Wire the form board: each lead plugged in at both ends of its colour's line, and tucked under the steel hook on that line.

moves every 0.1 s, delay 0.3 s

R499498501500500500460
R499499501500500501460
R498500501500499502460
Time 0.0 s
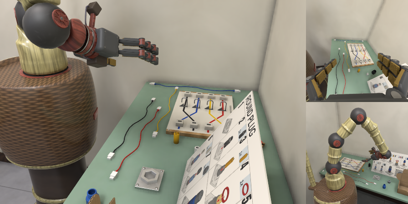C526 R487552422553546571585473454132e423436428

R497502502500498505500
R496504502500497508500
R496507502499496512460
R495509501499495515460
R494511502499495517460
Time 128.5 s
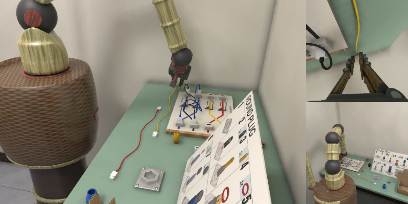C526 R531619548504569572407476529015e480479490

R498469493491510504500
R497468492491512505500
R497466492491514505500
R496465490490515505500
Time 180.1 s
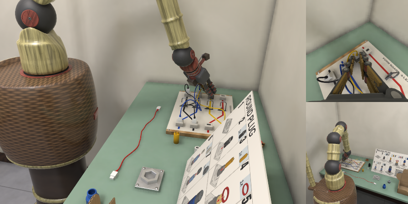C526 R564618516552573545566499425017e483473482

R498511498500500500500
hold
R498511498498501502500
hold
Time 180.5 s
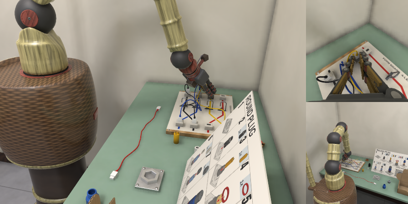C526 R564618516554570546565500424017e484475481

hold
hold
R498511498497500504500
R499511498495501505500
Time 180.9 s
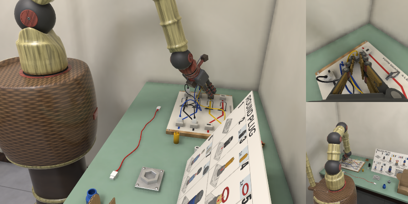C526 R564618516554570547565500424017e484475481

R498511499495501505500
R498512499
R498513499499500501500
R498514499500500499500
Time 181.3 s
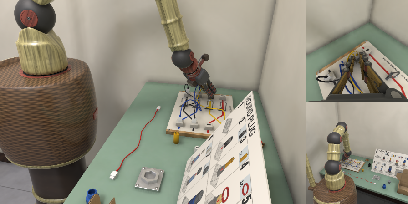C526 R564618516552572545566500425017e484474482

hold
R499513499499501501500
hold
hold
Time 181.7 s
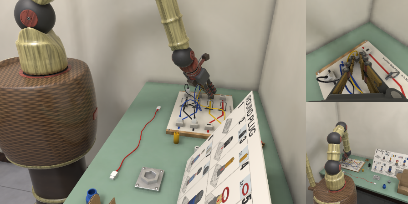C526 R564618516553572545566499425017e484474482

hold
R499506499499500501515
R498500499500500500500
R498499499
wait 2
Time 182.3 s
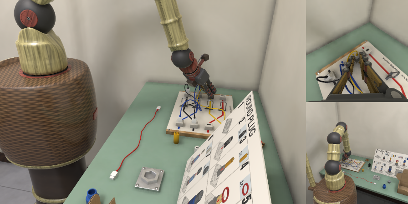C526 R564618516553572546566500425017e484474482

hold
hold
hold
hold
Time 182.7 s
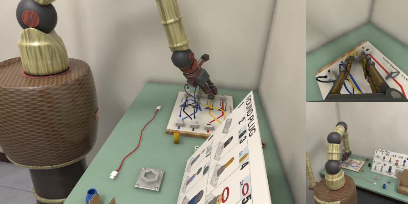C526 R564618516553572546566500425033e483474481

hold
R500497500498498501493
R500496500496496502500
R501494501493492504500
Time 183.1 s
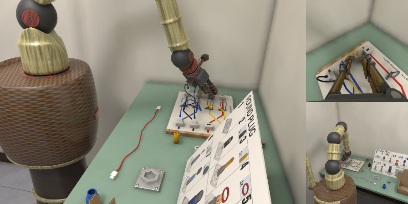C526 R564618516553572546566500424032e483474482

R501493501490490507500
R503492501488488508500
R504491501488488508500
R503492501488488507500
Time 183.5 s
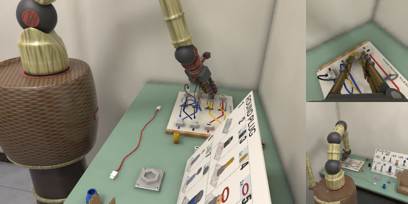C526 R564617517546577544571497430026e483472482

R502492501488489506500
R501492501489489507500
R501492501489489507500
R502493499488489507500
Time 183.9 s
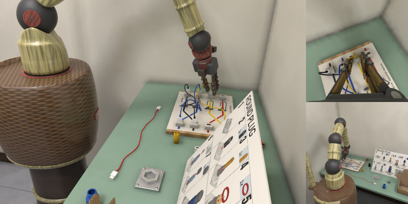C526 R566614517531588536582494443025e487466485

R501495499488488508500
R501495499487487508500
R499498498487487508500
R499500498488489507500
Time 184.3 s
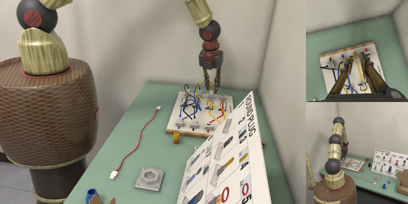C526 R567612518517595525590495458025e489464490

R498501498491492505500
R498500499495495503500
hold
R498498499499499500500
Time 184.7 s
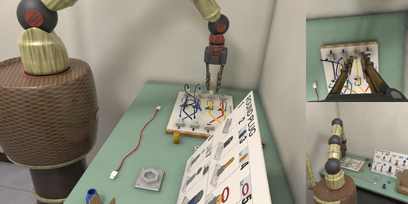C526 R567612518504599510597499474025e491468495

hold
R499499499500500500500
hold
hold
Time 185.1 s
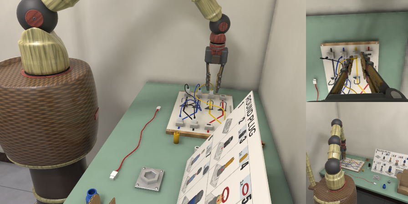C526 R567612518502600507597500477025e492469496

R499498499500500500475
R497498498
R496499498
R496499498
hold
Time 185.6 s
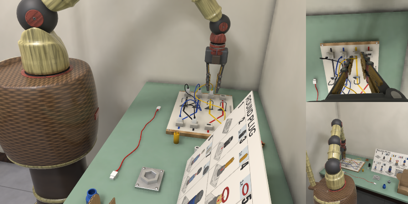C526 R567612518502600507597500477025e492469497

hold
R499498499
hold
hold
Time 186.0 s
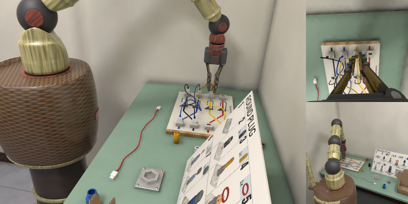C526 R566612517502600507597500477006e492469496

R499500499
R499503499
R499505499500500501500
R499508499499500502500
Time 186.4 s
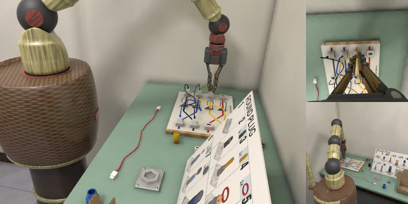C526 R566613517502600507597500477005e492469496

R499511499500500499500
R498512499501500496500
R498514499500500498500
R499516499498500501500
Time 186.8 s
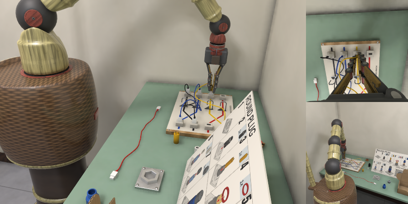C526 R566613517500600507597501477005e493470496

R499518499498500502500
R499519499
hold
hold
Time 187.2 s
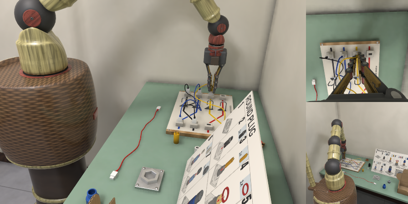C526 R566613517503600507597499477005e493471496

hold
R498520499499501500500
hold
hold
R499509499500500500536
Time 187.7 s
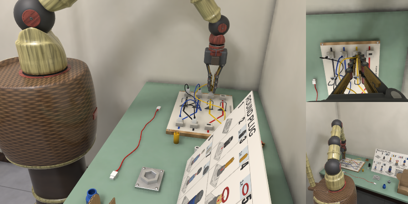C526 R566613517502600508597500477005e493471496

R499500499
R499497499
hold
hold
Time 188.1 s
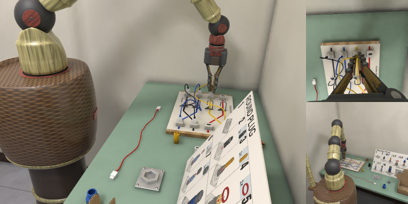C526 R566613517502600509597500477005e493471496

hold
hold
hold
hold
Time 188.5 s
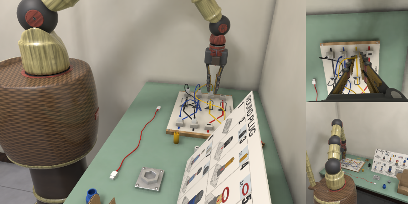C526 R567613517502600508597500477021e492470496

hold
hold
R499495499
R499491499
R499484499
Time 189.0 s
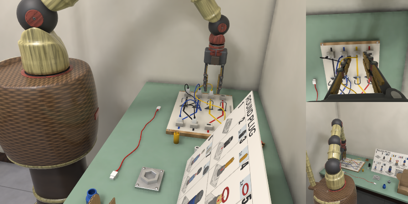C526 R566613517502600508597500477042e492469496

R498478498
R499469498
R499462497
R500458492501500500500
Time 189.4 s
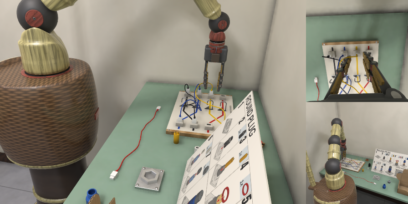C526 R566609517503600508597499477042e491467496

R499460485503500500500
R500465475505500499500
R500471467506500499500
R501481460507500499500
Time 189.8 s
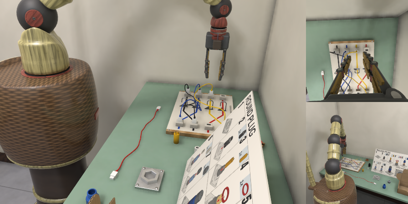C526 R566594515503600509597499477042e485459494

R501490455508500499500
R500500453509500498500
R500504453509500498500
R500508454509500498500
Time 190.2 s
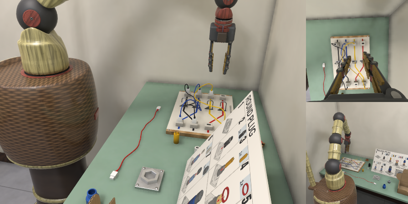C526 R567584501505598518597500477042e480452484

R500510455509500498500
R500511456509500498500
R500510458509501498500
R500508464507501498500
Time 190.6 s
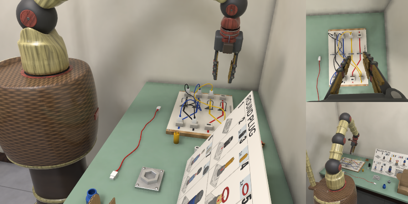C526 R568587482507595530597500477042e481453470

R499507471506500498500
R499505480504500498500
R499502488502500499500
R499500495
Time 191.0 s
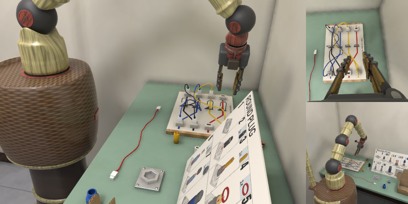C526 R568591466510591541597500477042e484459457

R499499499500500500500
hold
hold
hold
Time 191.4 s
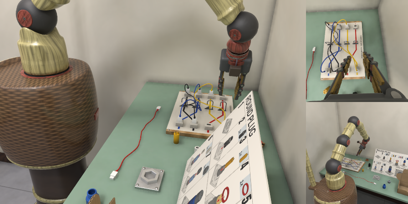C526 R568593461511589544597500477042e484461452

hold
hold
R499498502
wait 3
R496500504499500500478
R493501509497499501500
